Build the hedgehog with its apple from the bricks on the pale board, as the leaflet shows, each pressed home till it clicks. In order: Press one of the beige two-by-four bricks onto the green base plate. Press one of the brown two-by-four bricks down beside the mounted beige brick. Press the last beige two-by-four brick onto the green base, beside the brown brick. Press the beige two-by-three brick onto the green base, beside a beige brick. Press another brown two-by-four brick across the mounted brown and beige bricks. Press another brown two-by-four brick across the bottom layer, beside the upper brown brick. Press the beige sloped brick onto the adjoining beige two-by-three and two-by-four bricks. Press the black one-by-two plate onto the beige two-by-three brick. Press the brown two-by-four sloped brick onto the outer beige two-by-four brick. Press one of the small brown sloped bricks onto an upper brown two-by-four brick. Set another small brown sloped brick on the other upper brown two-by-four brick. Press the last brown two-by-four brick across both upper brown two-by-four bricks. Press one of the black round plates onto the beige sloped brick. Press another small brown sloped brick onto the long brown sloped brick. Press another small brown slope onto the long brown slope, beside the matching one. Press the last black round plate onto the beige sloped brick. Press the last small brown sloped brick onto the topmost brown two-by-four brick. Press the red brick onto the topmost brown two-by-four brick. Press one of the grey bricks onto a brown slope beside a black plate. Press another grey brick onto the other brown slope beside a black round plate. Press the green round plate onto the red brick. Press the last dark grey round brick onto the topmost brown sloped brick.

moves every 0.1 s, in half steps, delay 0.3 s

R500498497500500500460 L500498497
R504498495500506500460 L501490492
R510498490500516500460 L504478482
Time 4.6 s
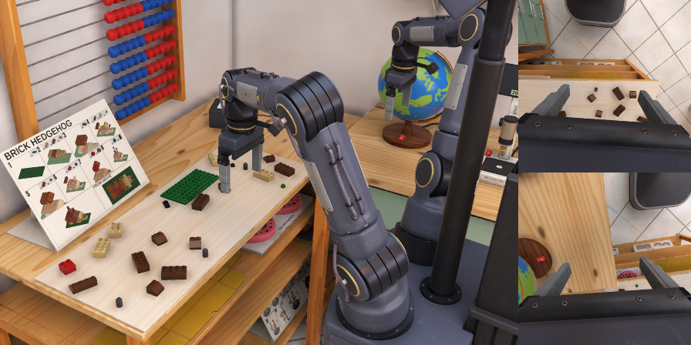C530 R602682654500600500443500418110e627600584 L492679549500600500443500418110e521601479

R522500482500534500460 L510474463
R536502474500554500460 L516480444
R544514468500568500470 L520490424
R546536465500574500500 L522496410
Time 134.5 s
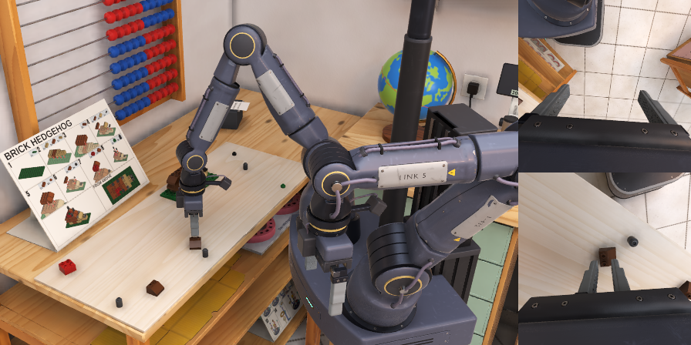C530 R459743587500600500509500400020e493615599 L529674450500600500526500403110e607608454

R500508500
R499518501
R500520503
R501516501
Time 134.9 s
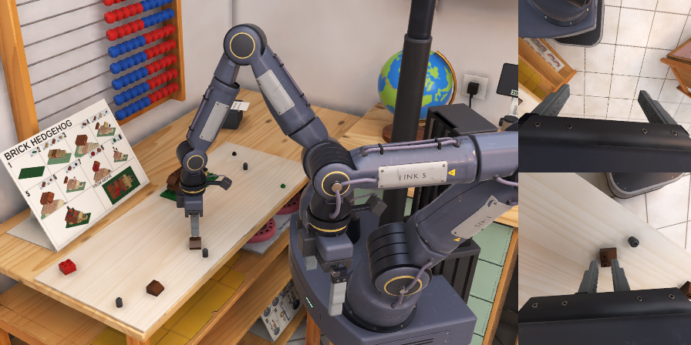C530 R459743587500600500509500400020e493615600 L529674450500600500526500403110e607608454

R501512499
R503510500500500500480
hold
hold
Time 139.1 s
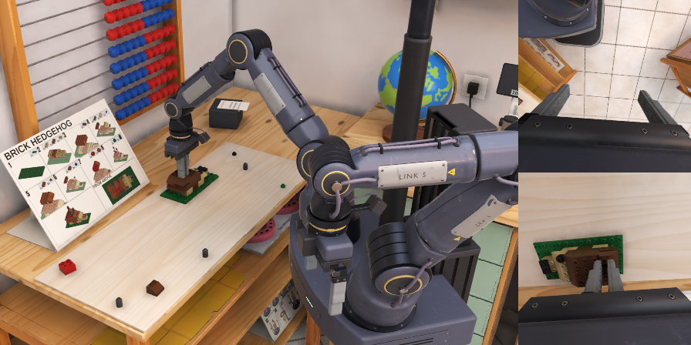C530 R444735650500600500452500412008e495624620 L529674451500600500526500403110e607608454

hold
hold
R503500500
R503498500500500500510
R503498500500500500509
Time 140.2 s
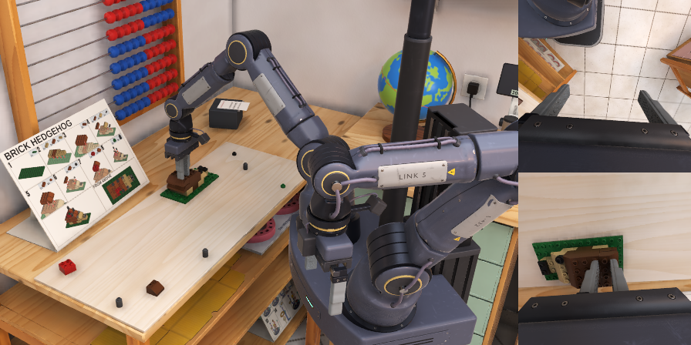C530 R444736650500600500452500412017e494625620 L529674451500600500526500403110e607608454

hold
R500504497
R501510499
R501516499
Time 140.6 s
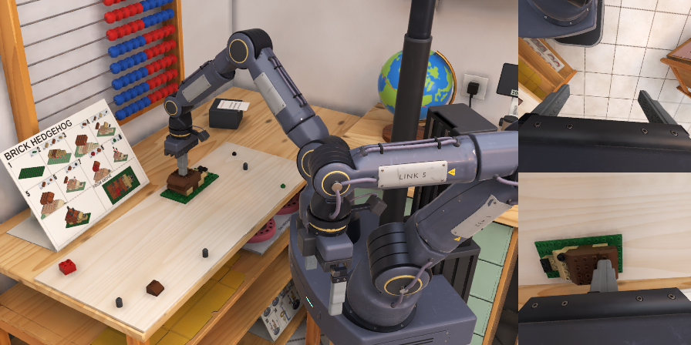C530 R444734650500600500452500412000e495624620 L529674450500600500526500403110e607608454

R501518499
R501512499
hold
hold
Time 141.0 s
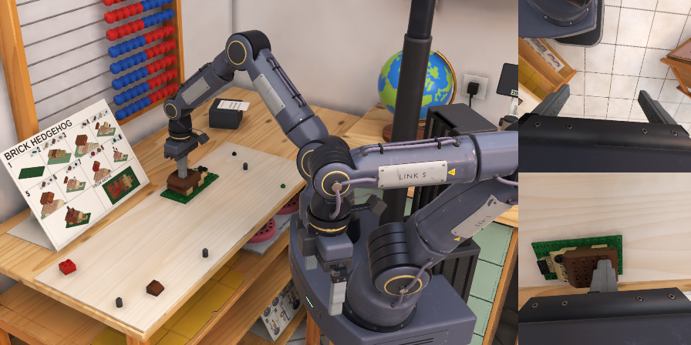C530 R444736650500600500452500412000e494625620 L529674450500600500526500403110e607608454

R503504500
R503496500
R503486503
R505476509500500500521
R516480526
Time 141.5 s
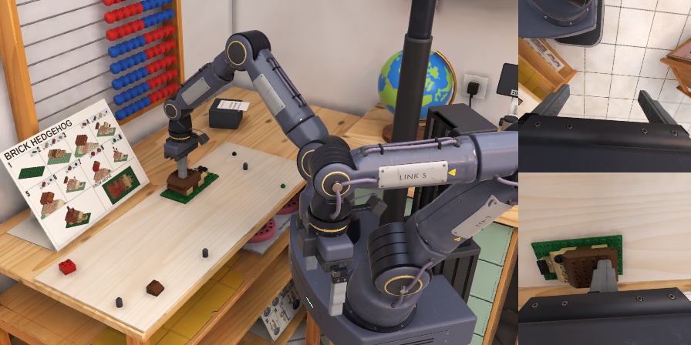C530 R444736650500600500452500412000e494625620 L529674450500600500526500403110e607608454

R527490546
R542498573
R553500593
R560500603
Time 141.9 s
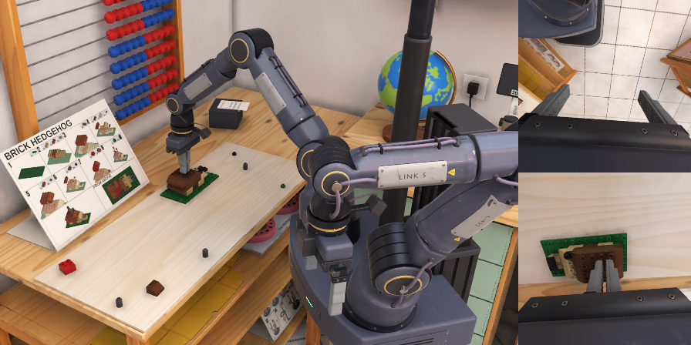C530 R446733654500600500452500412012e496624621 L529674450500600500526500403110e607608454

R562498609
R561498608
R561498608
R560498606
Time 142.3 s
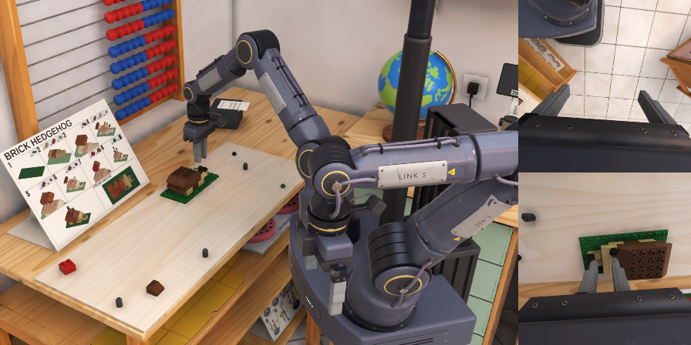C530 R457733675500600500452500412021e500627628 L529674451500600500526500403110e607608454

R561500608
R560502603
R550508588
R538528566
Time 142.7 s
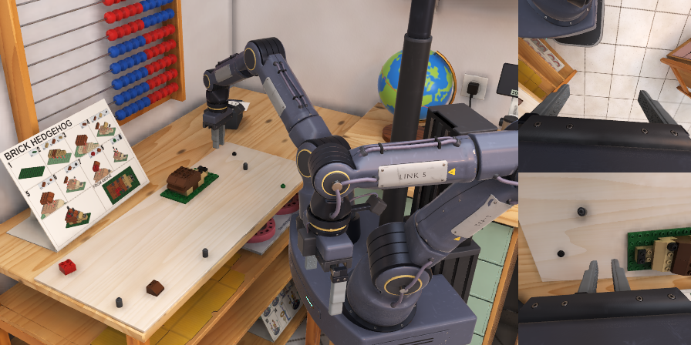C530 R470733699500600500452500412021e505635638 L529674451500600500526500403110e607608454

R527546546
R514544523
R504530507
R500514500
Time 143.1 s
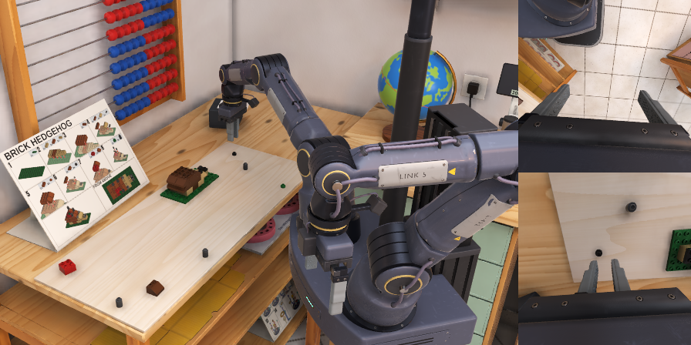C530 R480738716500600499452500412021e509650648 L529674451500600500526500403110e607608454

hold
hold
hold
hold
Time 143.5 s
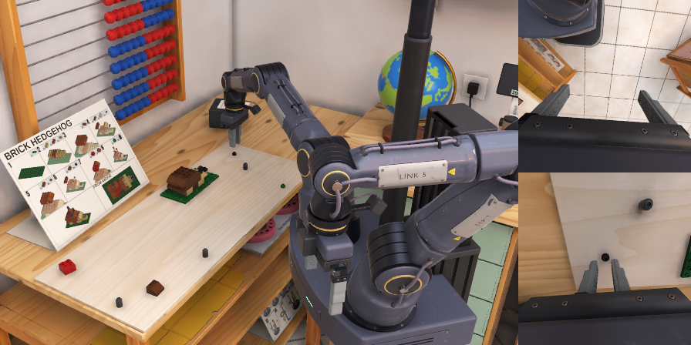C530 R481743719500600500452500412021e509657651 L529674451500600500526500403110e607608454

hold
R500498497
R499498496
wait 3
R501512499
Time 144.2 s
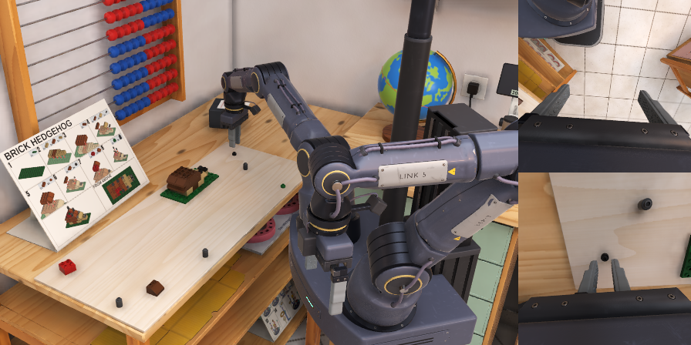C530 R481743718500600500452500412021e509657651 L529674451500600500526500403110e607608454

R501524499
R501530499
R501526499
R501520499
R501510499500500500479
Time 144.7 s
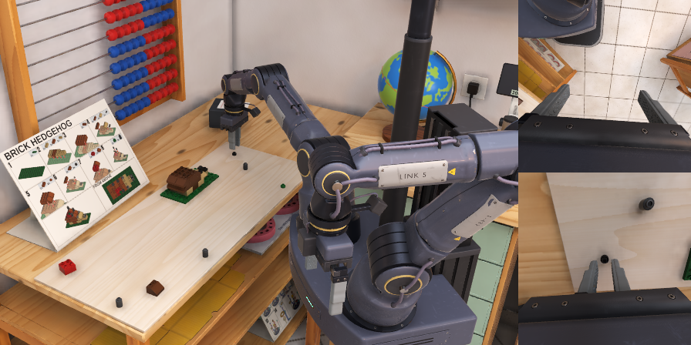C530 R481746718500600500452500412021e509659651 L529674451500600500526500403110e607608454

hold
R501500499
hold
hold
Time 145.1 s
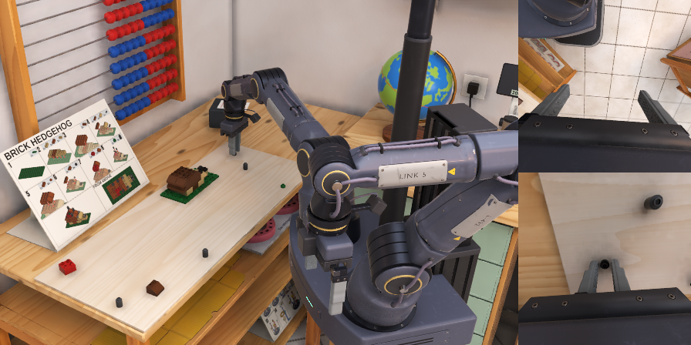C530 R481751718500600500452500412021e508662652 L529674451500600500526500403110e607608454

hold
R501494499
R501480499
R499460496
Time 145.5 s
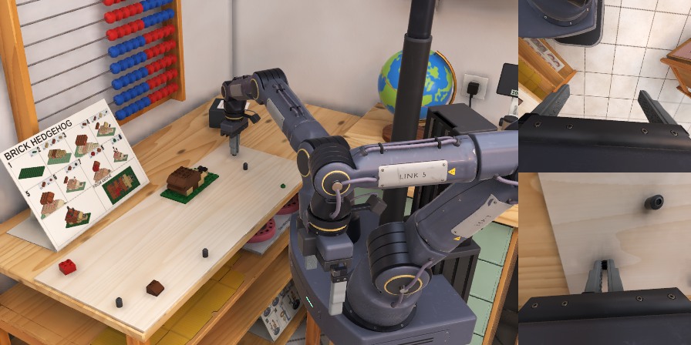C530 R481751718500600500452500412008e508662652 L529674451500600500526500403110e607608454

R492430488500490500500
R482410476500476500500
R464412454500454500500
R449434432500434500500
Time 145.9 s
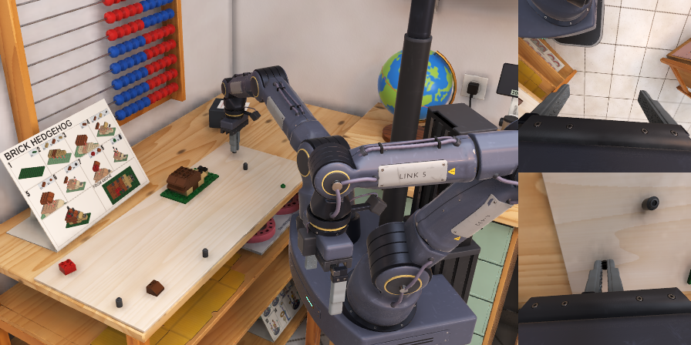C530 R481747718500600500452500412008e509659651 L529674451500600500526500403110e607608454

R436462415500418500500
R429486408500408500500
R427496406500406500500
R426498405500404500500
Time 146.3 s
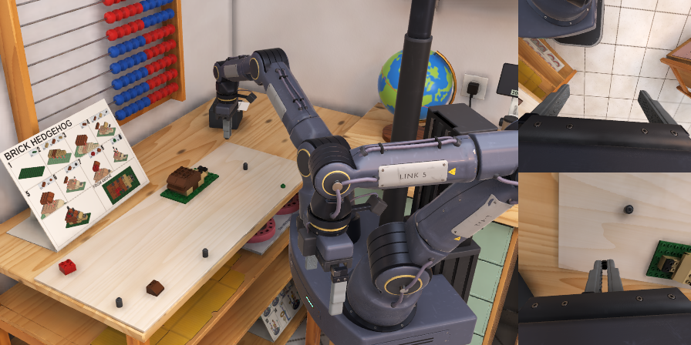C530 R474730709500600500482500402008e508643644 L529674451500600500526500403110e607608454

R429498408500408500500
R437498416499418499500
R451498437500436500500
R467502457499458501500
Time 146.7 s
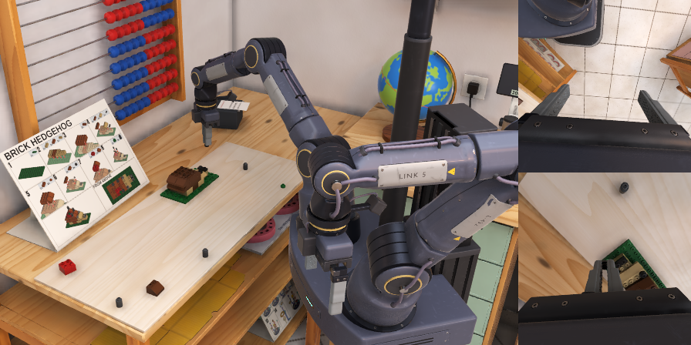C530 R458729689500600500551501414008e504634637 L529674451500600500526500403110e607608454

R484510477499478501500
R496518490
hold
R503502500500500500500
